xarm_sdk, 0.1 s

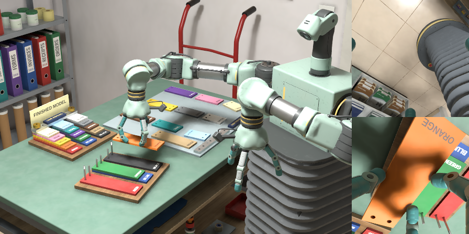R 508 -360 957, 6 4 -100, 86 51 8, 62, tips 0 -44 147, 30 21 146, -30 21 146. L 427 149 1050, 0 0 -100, 0 -100 0, 142, tips 0 82 147, 71 -41 147, -71 -41 147. Base. Camera 1285 1147 1840, -48 -77 -43, -85 53 -1
right.set_servo_cartesian([507.6, -360.5, 956.9, 175.5, -0.3, 121.0])
right.set_gripper_position(371)
right.move_thumb(0.0, -44.2, 146.6)
right.move_index(29.9, 21.2, 146.0)
right.move_middle(-29.7, 20.9, 146.2)
left.set_servo_cartesian([427.1, 149.3, 1050.2, -179.9, 0.1, 0.0])
left.set_gripper_position(850)
left.move_thumb(0.0, 82.0, 146.6)
left.move_index(71.1, -41.0, 146.5)
left.move_middle(-71.1, -41.0, 146.5)
base.move(0.0, 0.0, 0.0)

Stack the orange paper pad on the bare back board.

right.set_servo_cartesian([582.5, -327.9, 957.2, 175.2, 0.0, 122.5])
right.set_gripper_position(281)
right.move_thumb(0.0, -37.3, 145.6)
right.move_index(29.8, 17.1, 145.0)
right.move_middle(-28.8, 16.5, 145.3)
left.set_servo_cartesian([427.3, 149.3, 1050.1, -180.0, 0.0, 0.0])
